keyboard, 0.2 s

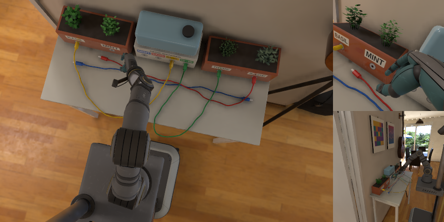R -158 1035 334, -47 87 14, 8 -12 99, 14, tips 13 21 104, 12 58 105, 5 36 62. Base. Camera 1138, 2 99 14, 100 -2 0

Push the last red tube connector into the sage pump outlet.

> a14 f6 w7 i1 e6 j4 x1
